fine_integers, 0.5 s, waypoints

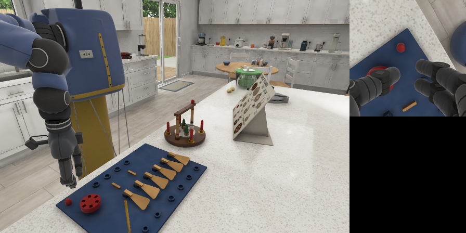R 716 -415 103, -7 1 -100, -88 47 7, 21, tips 0 -23 176, 15 21 178, -15 21 178. Base. Camera 1274 -556 530, -62 67 -42, 73 68 0
71563,-41545,10307,15853,-26509,-725,2089,0,-2254,17645,1517,2056,17811,-1517,2113,17798,0,0,0

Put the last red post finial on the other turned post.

71701,-44171,5792,15489,-26693,-635,2145,0,-2266,17652,1517,2092,17823,-1517,2150,17810,0,-2,-3
